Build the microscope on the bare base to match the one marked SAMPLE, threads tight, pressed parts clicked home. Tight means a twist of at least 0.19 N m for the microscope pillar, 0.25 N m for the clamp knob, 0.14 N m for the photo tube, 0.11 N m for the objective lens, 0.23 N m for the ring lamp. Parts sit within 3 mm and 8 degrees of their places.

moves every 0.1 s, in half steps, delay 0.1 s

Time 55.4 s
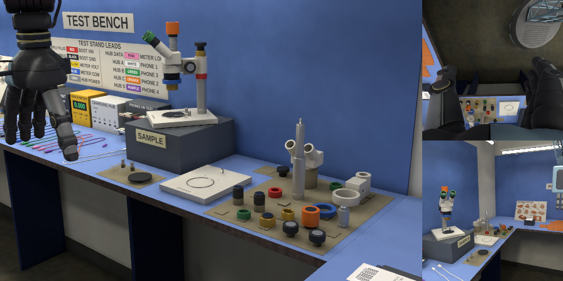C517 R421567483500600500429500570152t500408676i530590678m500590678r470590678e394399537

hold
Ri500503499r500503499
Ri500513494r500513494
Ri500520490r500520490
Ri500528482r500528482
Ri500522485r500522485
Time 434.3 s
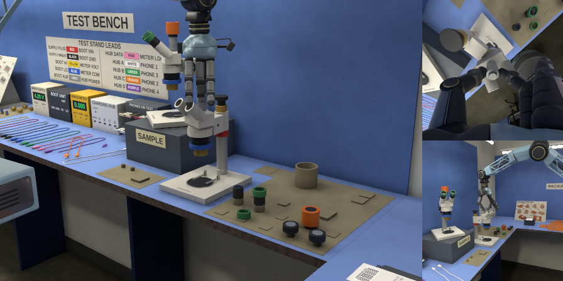C517 R491574618499600497500497400021t500476676i530601674m500521678r470594676e407471550

R500498498500492500500
R500498498500480500500
R500498500500474500500
R500498500500472500500
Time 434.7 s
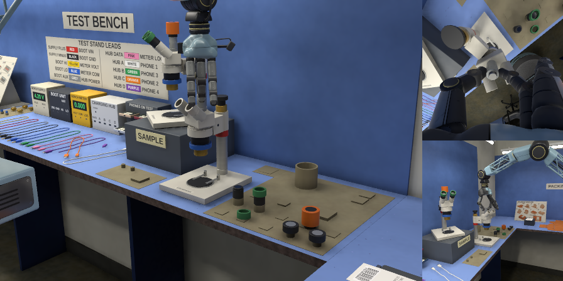C517 R492574618500600497510497401021t500477676i530601674m500521678r470594676e407470549

R498498501500470500500
R496498501498470500500
R498496500498472500500
R498498501500474500500
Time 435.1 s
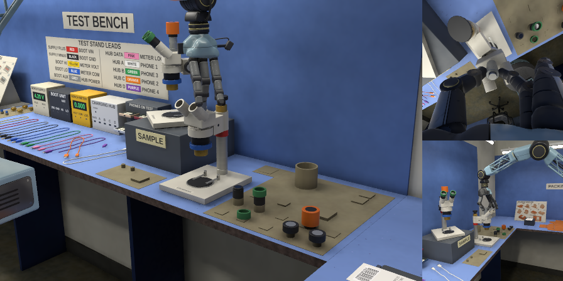C517 R491574618500600496530496405021t500477676i530601674m500521678r470594676e408469548

R498498500500482500500
R499496498500492500500
hold
hold
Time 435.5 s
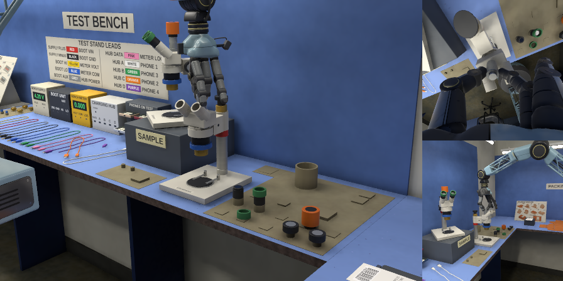C517 R491574619501600497539497408021t500477676i530601674m500521678r470594676e409468547

hold
R499498498500498500500
hold
hold
hold
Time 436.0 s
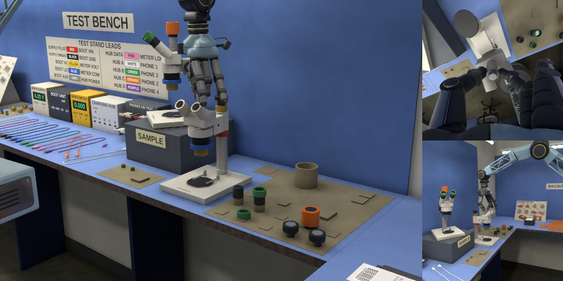C517 R491574619501600497540497408021t500477676i530601674m500521678r470594676e409468547

Rt500510496i500503498m500485494
Rt500499500i500501500m500499500
Rm500501500
hold
Rt500500499m500501500
Rm500501500r500502499
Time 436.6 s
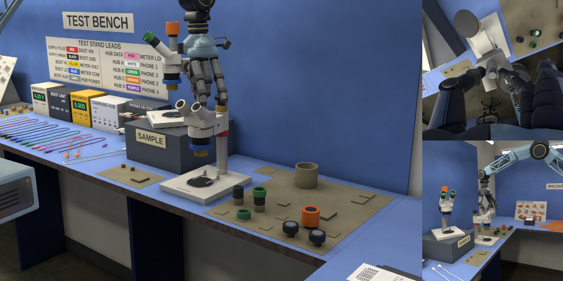C517 R491573618501600497540497408026t500473676i530602674m500523678r470594676e409468547

Rt500496500i500505497m500505500r500507497
Rt500492500i500513491m500508500r500517491
Rt500490500i500515489m500508500r500517490
Rt500494500i500510492r500516490
Rt500498500i500511491m500503500r500515489
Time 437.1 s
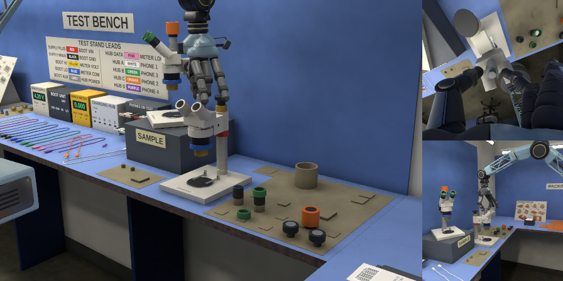C517 R491573618501600497540497408041t500466676i530614666m500530678r470610668e409468547

Ri500509493r500511491
R500492500i500508494r500507494
R500478500
R500460500r500502498
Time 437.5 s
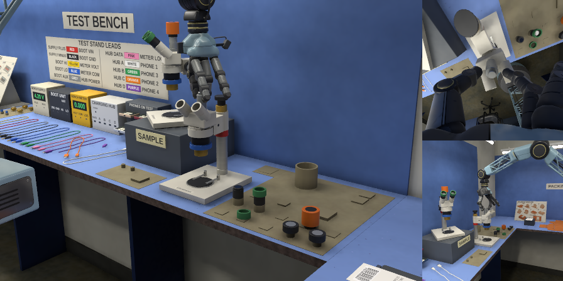C517 R491572618501600497540497408044t500465676i530624657m500532678r470623658e409467547

R500446498r500501499
R514444493500490500500t500497500m500504500
R537450485500472500500t500495500m500505500
R563472471500452500500t500496500e539494483
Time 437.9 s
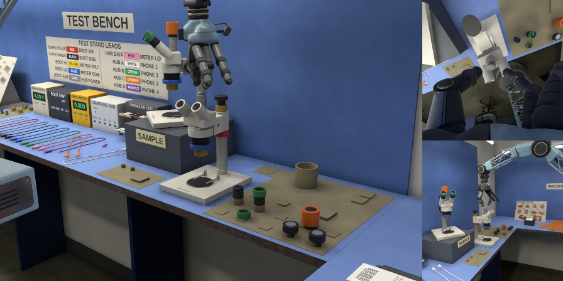C517 R492562618501600497544497410046t500464676i530624658m500534678r470624657e409465544

R581494458500434502500
R581528448500428502500
R572564442500432500500
R558592440500440500500
